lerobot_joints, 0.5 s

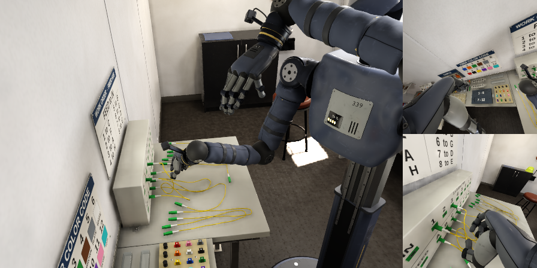R joints 16 6 3 101 -40 -106 107, 505 -411 1054, 39 -20 -90, -46 -89 0, 8, tips 18 30 106, 18 64 108, 6 43 74, -10 40 66, -22 39 59. L joints 129 5 -83 94 92 -97 88, 433 -85 1471, 0 0 -100, -100 0 0, 96, tips 15 12 123, 21 -106 124, 4 -106 125, -13 -107 122, -28 -104 102. Torso joints 911. Base. Camera 863 419 1787, -44 -73 -53, -84 54 -5
{"right_j1.pos": 15.9, "right_j2.pos": 6.3, "right_j3.pos": 2.8, "right_j4.pos": 100.6, "right_j5.pos": -40.0, "right_j6.pos": -105.8, "right_j7.pos": 106.9, "right_grip.pos": 8, "right_thumb_x.pos": 17.7, "right_thumb_y.pos": 30.4, "right_thumb_z.pos": 106.5, "right_index_x.pos": 17.8, "right_index_y.pos": 63.5, "right_index_z.pos": 107.9, "right_middle_x.pos": 6.0, "right_middle_y.pos": 43.4, "right_middle_z.pos": 73.9, "right_ring_x.pos": -10.1, "right_ring_y.pos": 40.1, "right_ring_z.pos": 65.9, "right_little_x.pos": -21.6, "right_little_y.pos": 39.4, "right_little_z.pos": 59.2, "left_j1.pos": 128.5, "left_j2.pos": 5.5, "left_j3.pos": -83.4, "left_j4.pos": 93.5, "left_j5.pos": 92.0, "left_j6.pos": -96.7, "left_j7.pos": 88.3, "left_grip.pos": 100, "left_thumb_x.pos": 15.1, "left_thumb_y.pos": 12.0, "left_thumb_z.pos": 123.1, "left_index_x.pos": 21.1, "left_index_y.pos": -105.7, "left_index_z.pos": 124.2, "left_middle_x.pos": 4.0, "left_middle_y.pos": -106.2, "left_middle_z.pos": 125.3, "left_ring_x.pos": -12.5, "left_ring_y.pos": -106.9, "left_ring_z.pos": 121.6, "left_little_x.pos": -28.1, "left_little_y.pos": -104.4, "left_little_z.pos": 102.2, "t1.pos": 911.4, "forward.pos": 0.0, "left.pos": 0.0, "turn_left.pos": 0.0}

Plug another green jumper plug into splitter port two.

{"right_j1.pos": 11.7, "right_j2.pos": 9.3, "right_j3.pos": 8.5, "right_j4.pos": 101.2, "right_j5.pos": -36.8, "right_j6.pos": -101.8, "right_j7.pos": 106.2, "right_grip.pos": 9, "right_thumb_x.pos": 17.6, "right_thumb_y.pos": 30.3, "right_thumb_z.pos": 106.9, "right_index_x.pos": 18.0, "right_index_y.pos": 63.4, "right_index_z.pos": 107.6, "right_middle_x.pos": 5.7, "right_middle_y.pos": 43.6, "right_middle_z.pos": 74.4, "right_ring_x.pos": -10.2, "right_ring_y.pos": 40.0, "right_ring_z.pos": 65.9, "right_little_x.pos": -20.9, "right_little_y.pos": 39.5, "right_little_z.pos": 58.4, "left_j1.pos": 128.5, "left_j2.pos": 5.4, "left_j3.pos": -83.4, "left_j4.pos": 93.5, "left_j5.pos": 92.0, "left_j6.pos": -96.7, "left_j7.pos": 88.3, "left_grip.pos": 100, "left_thumb_x.pos": 15.1, "left_thumb_y.pos": 12.0, "left_thumb_z.pos": 123.1, "left_index_x.pos": 21.1, "left_index_y.pos": -105.7, "left_index_z.pos": 124.2, "left_middle_x.pos": 4.0, "left_middle_y.pos": -106.2, "left_middle_z.pos": 125.3, "left_ring_x.pos": -12.5, "left_ring_y.pos": -106.9, "left_ring_z.pos": 121.6, "left_little_x.pos": -28.1, "left_little_y.pos": -104.4, "left_little_z.pos": 102.2, "t1.pos": 911.4, "forward.pos": 0.3, "left.pos": 0.0, "turn_left.pos": 0.0}
